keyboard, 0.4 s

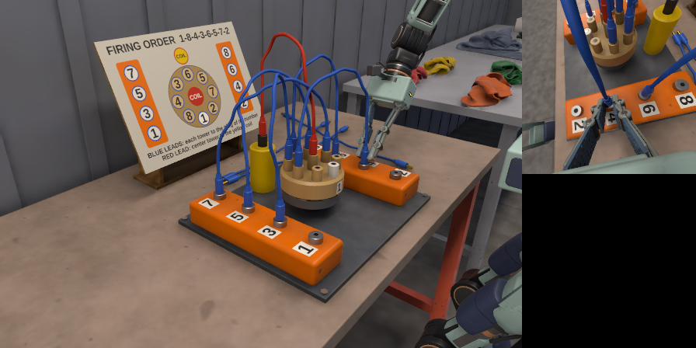R 248 410 937, -36 83 -43, -77 0 64, 16. Base. Camera 1311, 0 45 89, 100 0 0

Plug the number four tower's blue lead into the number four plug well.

> f8 l1 x16
